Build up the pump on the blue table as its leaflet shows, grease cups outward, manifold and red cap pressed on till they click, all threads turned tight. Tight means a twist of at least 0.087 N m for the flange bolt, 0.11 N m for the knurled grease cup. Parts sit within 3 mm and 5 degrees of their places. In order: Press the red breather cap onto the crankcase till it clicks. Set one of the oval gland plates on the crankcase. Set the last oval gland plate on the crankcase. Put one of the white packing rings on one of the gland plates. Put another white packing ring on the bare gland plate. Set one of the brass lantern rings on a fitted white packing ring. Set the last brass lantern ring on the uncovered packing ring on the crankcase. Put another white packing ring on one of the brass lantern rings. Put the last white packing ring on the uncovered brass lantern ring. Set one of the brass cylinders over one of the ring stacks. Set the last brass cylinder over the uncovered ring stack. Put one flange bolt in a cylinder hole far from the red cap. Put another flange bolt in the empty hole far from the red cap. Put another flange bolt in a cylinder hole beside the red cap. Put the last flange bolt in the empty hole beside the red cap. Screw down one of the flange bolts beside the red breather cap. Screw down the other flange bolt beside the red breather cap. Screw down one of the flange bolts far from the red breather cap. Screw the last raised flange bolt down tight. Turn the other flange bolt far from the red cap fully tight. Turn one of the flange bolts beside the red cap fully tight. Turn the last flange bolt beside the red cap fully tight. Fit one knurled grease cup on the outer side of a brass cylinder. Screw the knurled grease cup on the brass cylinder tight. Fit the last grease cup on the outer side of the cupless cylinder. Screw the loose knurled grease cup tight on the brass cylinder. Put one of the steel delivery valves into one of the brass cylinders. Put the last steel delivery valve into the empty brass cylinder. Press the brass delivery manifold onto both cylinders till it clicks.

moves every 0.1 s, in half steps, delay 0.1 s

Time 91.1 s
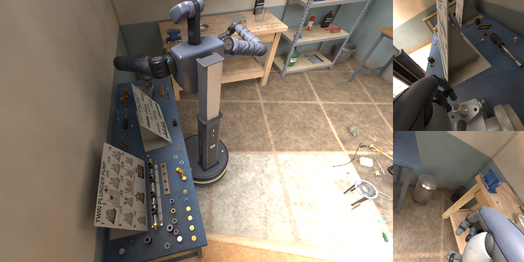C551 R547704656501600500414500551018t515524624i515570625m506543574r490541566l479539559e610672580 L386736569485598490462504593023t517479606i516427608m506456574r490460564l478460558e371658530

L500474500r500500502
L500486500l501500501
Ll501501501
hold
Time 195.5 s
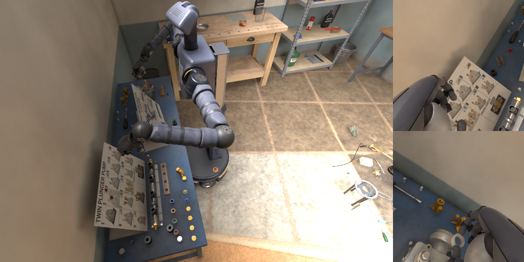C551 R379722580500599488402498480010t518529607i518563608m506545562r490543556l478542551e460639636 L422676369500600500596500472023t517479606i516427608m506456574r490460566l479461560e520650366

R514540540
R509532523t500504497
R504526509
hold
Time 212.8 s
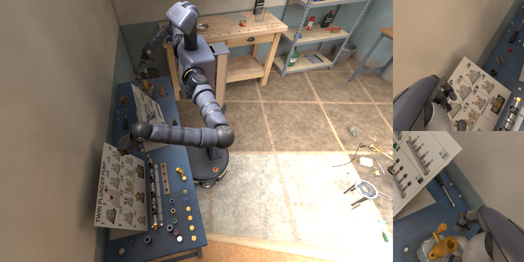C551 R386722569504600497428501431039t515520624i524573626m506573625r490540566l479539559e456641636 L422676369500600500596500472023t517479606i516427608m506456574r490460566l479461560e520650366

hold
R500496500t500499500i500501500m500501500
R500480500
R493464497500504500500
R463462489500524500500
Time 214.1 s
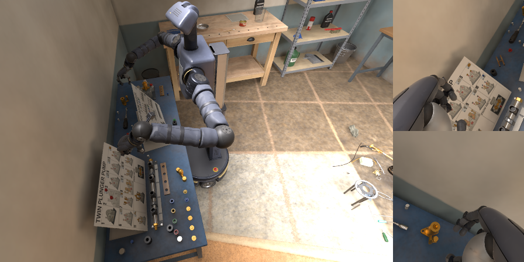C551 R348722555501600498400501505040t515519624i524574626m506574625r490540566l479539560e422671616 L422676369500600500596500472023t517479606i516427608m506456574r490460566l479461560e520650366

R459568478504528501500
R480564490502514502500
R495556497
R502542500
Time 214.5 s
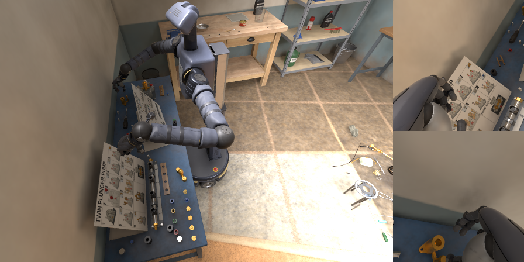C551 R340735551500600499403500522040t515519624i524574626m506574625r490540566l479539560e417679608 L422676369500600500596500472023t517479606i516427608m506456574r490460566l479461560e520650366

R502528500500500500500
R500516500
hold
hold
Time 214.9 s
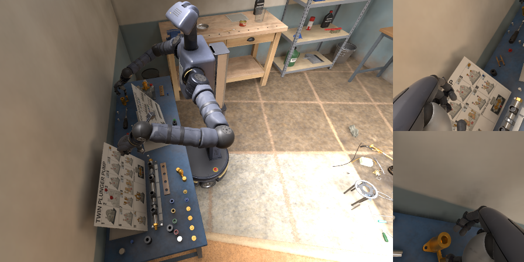C551 R341741551500600499403500522040t515519624i524574626m506574625r490540566l479539560e417681607 L422676369500600500596500472023t517479606i516427608m506456574r490460566l479461560e520650366

hold
R494512493500498500500
R489526486502496500500
R491536486e490512482
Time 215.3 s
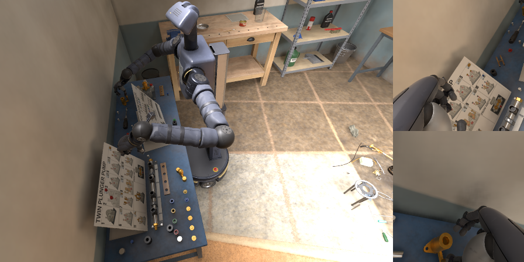C551 R340743550500600500402500521040t515519624i524574626m506574625r490540566l479539560e416682605 L422676369500600500596500472023t517479606i516427608m506456574r490460566l479461560e520650366

R494538491e495510487
R497532496
R500524500
hold
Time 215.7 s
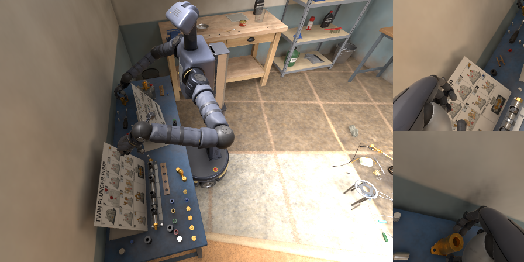C551 R339750549500600500402500521040t515519624i524574626m506574625r490540566l479539560e416684603 L422676369500600500596500472023t517479606i516427608m506456574r490460566l479461560e520650366

hold
R500500498
hold
Rt500504500i500495500m500496500
Rt500512500i500487500m500488500
Rt500512500i500487500m500488500
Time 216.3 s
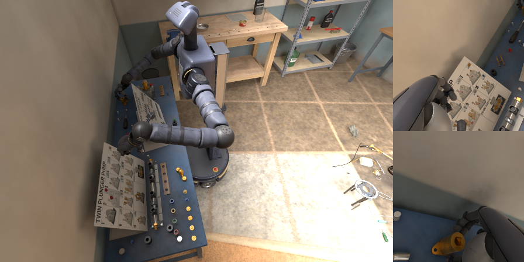C551 R339751548500600500402500521036t515521624i524572626m506572625r490540566l479539560e416685603 L422676369500600500596500472023t517479606i516427608m506456574r490460566l479461560e520650366

Rt500511500i500494500m500491500
Rt501505498i499496498m500498498r500500499
Rt502517495i498491497m500493496r500500497l500500498
Rt503527490i498486495m500488494
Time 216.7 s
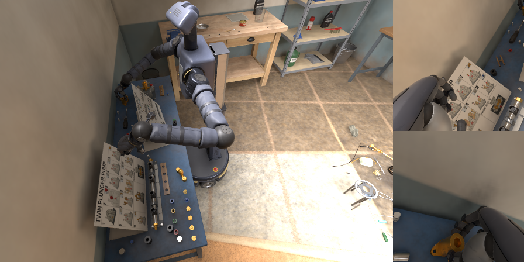C551 R339751548500600500402500521026t515525625i524566626m506567626r490541566l479539560e416685603 L422676369500600500596500472023t517479606i516427608m506456574r490460566l479461560e520650366

Rt503529489i498485495m500486494r500500497l501500497
Rt503530489i498483495m499485494r500500497
Rr500500497l501501498
Rr500500497l501500498
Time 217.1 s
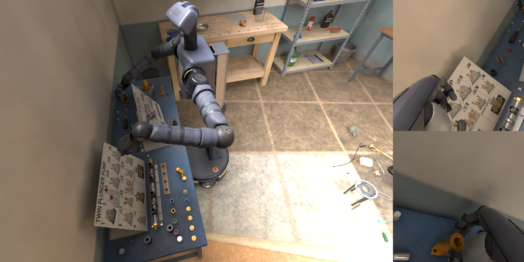C551 R339751548500600500402500521024t515527624i525566626m506566625r490540562l479540556e416685603 L422676369500600500596500472023t517479606i516427608m506456574r490460566l479461560e520650366

Rr500500497l500500498
hold
Rr500501497l500500498
hold
Rl500501498
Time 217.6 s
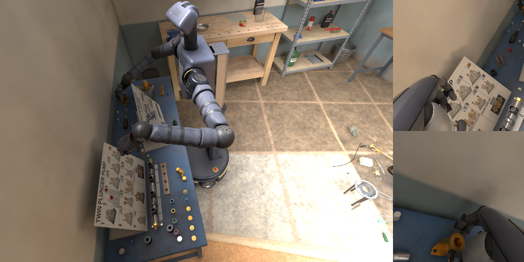C551 R339751548500600500402500521023t515527624i525565626m505566625r490541557l479540553e416685603 L422676369500600500596500472023t517479606i516427608m506456574r490460566l479461560e520650366

hold
R500496500r499501499
R500482500
R500466500i496483494r500501499l500501499
R500460500
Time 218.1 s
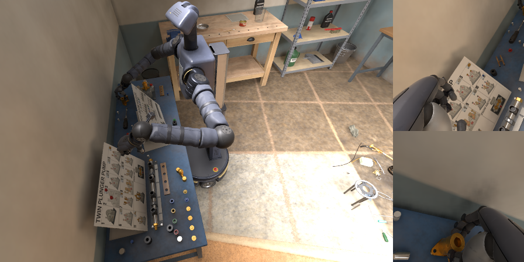C551 R339749548500600500402500521023t515527624i525565626m505566625r490542557l478541552e416684603 L422676369500600500596500472023t517479606i516427608m506456574r490460566l479461560e520650366

R500464502
R500478502
R500490500
hold
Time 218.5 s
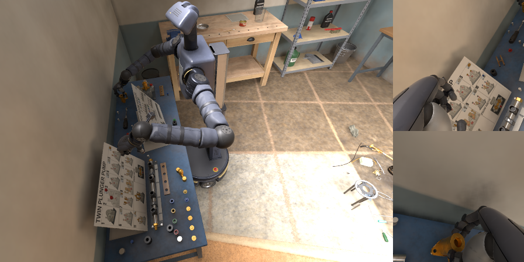C551 R339743549500600500402500521024t515527624i524565626m505566625r490542556l478542551e415682604 L422676369500600500596500472023t517479606i516427608m506456574r490460566l479461560e520650366

hold
hold
R502478500
R502454502500498500500
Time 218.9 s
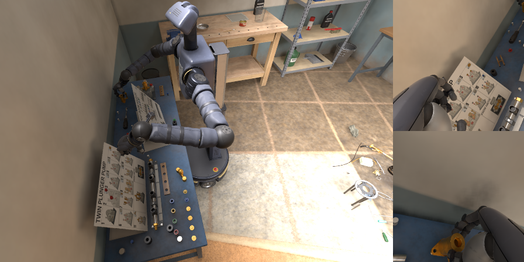C551 R339743549500600500402500521024t515527624i524565626m505566625r490542556l478542551e415682605 L422676369500600500596500472023t517479606i516427608m506456574r490460566l479461560e520650366

R513428512500488500500
R530414526500476500500
R555422550500458500500e556430584
R578438570500442500500e586412601
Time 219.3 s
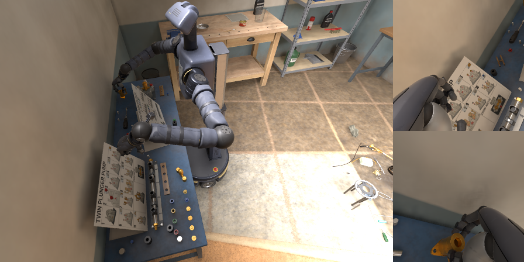C551 R343728552500600500400500508024t515527624i524565626m505566625r490542556l478542551e421672615 L422676368500600500596500472023t517479606i516427608m506456574r490460566l479461560e520650366

R592454581500432498500
R594464581500428498500
R587470574500432498500
R577474568500438498500
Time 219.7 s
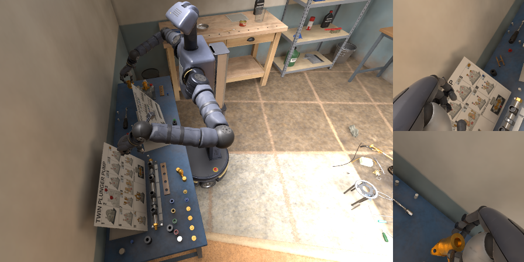C551 R361719568500600501408501460024t515527624i524565626m505566625r490542556l478542551e444653632 L422676369500600500596500472023t517479606i516427608m506456574r490460566l479461560e520650366

R570478563500444498500
R567480560500448498500
R560484553500454498500
R550490545500460500500
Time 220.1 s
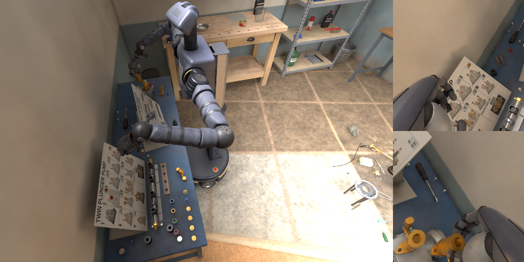C551 R376715581501600502431502428024t515527624i524565626m505566625r490542556l478542551e458640636 L422676369500600500596500472023t517479606i516427608m506456574r490460566l479461560e520650366

R533500532500472500500
R516512517500486498500
R507514505
R502506502
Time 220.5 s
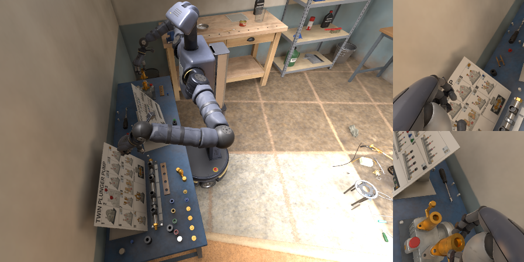C551 R382716587500600501444501417024t515527624i524565626m505566625r490542556l478542551e461638636 L422676369500600500596500472023t517479606i516427608m506456574r490460566l479461560e520650366

R500500500500500500500
Rt503530489m501487495r499501500
hold
R500500500
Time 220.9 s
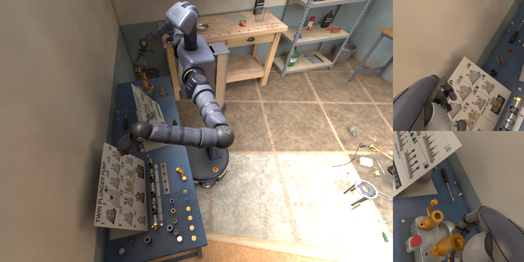C551 R382717587501600501444501417024t515527624i524565626m506566625r490543556l478542551e461638636 L422676369500600500596500472023t517479606i516427608m506456574r490460566l479461560e520650366

R500504502500498500500
R500508502
R502510500500498500500
R502510500
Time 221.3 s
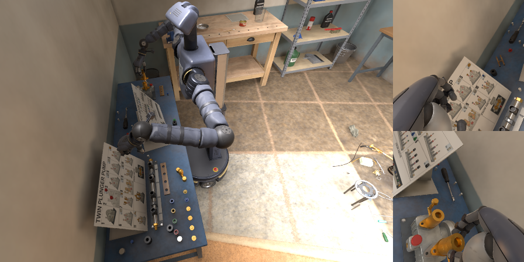C551 R382718587501600501445501416024t514527624i524565626m506566625r490543556l478542551e460639636 L422676369500600500596500472023t517479606i516427608m506456574r490460566l479461560e520650366

R500508500
R500508500
R500508500
R500510500
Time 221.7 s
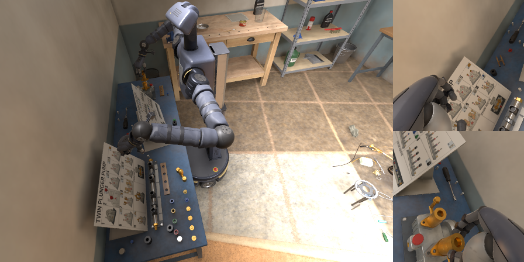C551 R382721587501600501446501416024t514527624i524565626m506566625r490543556l478542551e459640636 L422676369500600500596500472023t517479606i516427608m506456574r490460566l479461560e520650366

R500510500
R500510500
R502508500
R502508500
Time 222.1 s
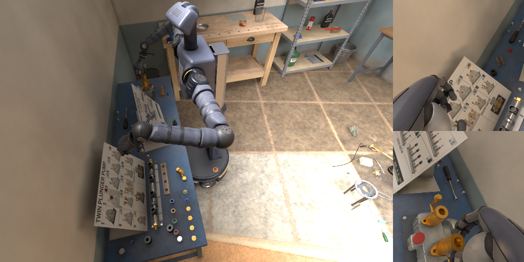C551 R382723587501600501445501416024t514527624i524565626m506566625r490543556l478542551e458640636 L422676369500600500596500472023t517479606i516427608m506456574r490460566l479461560e520650366

R502508500
R500510500
R500510500
R500508500
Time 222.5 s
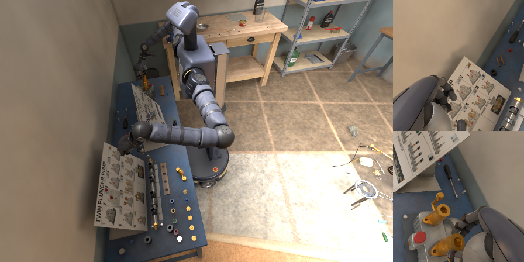C551 R382726587501600501446501416024t514527624i524565626m506566625r490543556l478542551e457641636 L422676369500600500596500472023t517479606i516427608m506456574r490460566l479461560e520650366

R502508500
R502508500
R500510500
R500506500
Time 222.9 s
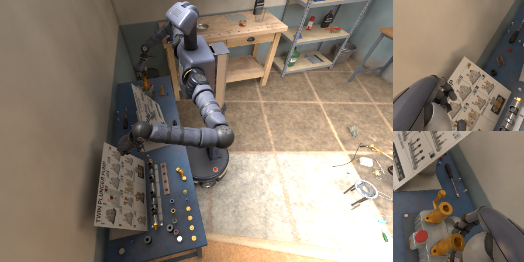C551 R382728587501600501445501416024t514527624i524565626m506566625r490543556l478542551e456642636 L422676369500600500596500472023t517479606i516427608m506456574r490460566l479461560e520650366

hold
hold
R500502500500502498500
R500500500500504498500
